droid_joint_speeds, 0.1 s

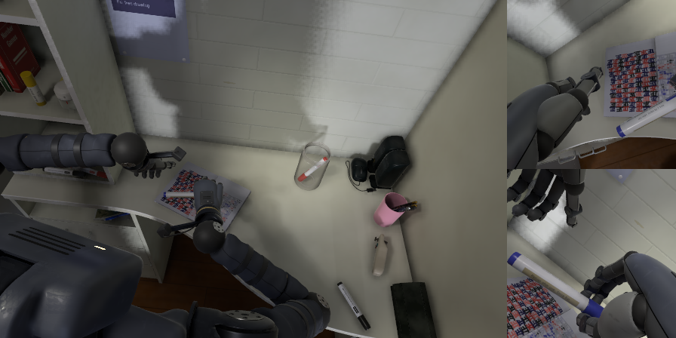R joints 26 33 -48 136 -7 -78 51, 487 -84 153, 49 10 -87, 85 16 50, 12, tips 15 33 124, 24 60 125, 6 60 125, -10 43 56, -22 42 51. L joints 88 27 -84 112 68 -97 92, 475 45 187, -25 -4 -97, -95 -16 26, 0, tips 64 -96 80, 23 -80 105, 5 -84 112, -13 -79 106, -31 -69 92. Torso joints 629. Camera -19 -201 957, 61 -2 -79, 8 -99 9

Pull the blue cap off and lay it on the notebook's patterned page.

[0.00, 0.31, 0.08, -0.04, 0.47, 0.71, -0.15, 1.00, 0.000, 0.000, 0.000, 0.000, 0.000, 0.000, 0.000, 0.000, 0.000, 0.000, 0.000, 0.000, 0.000, 0.000, 0.000, -0.07, 0.21, 0.00, 0.29, -0.22, 0.28, -0.26, 1.00, 0.000, 0.000, 0.000, 0.000, 0.000, 0.000, 0.000, 0.000, 0.000, 0.000, 0.000, 0.000, 0.000, 0.000, 0.000, 0.000]
